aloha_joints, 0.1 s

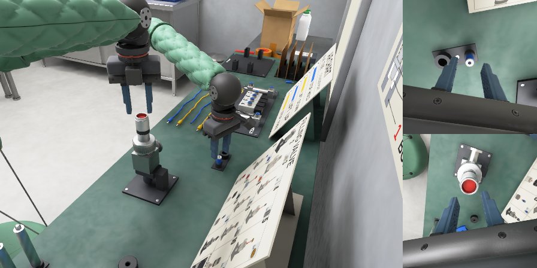R joints 128 33 -112 106 -61 82 145, 710 -71 1044, 1 0 -100, 99 16 1, 36. L joints 103 21 -107 77 104 -81 8, 917 35 844, 0 0 -100, -71 -71 0, 39. Torso joints 477. Camera 871 -671 1378, -1 83 -56, 100 4 3
[1.796, 0.371, -1.870, 1.339, 1.818, -1.408, 0.134, 0.35, 2.229, 0.574, -1.955, 1.843, -1.059, 1.434, 2.539, 0.33, 0.477]

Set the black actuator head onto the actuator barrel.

[1.796, 0.370, -1.870, 1.338, 1.819, -1.409, 0.134, 0.35, 2.226, 0.626, -1.950, 1.854, -1.074, 1.460, 2.360, 0.56, 0.476]
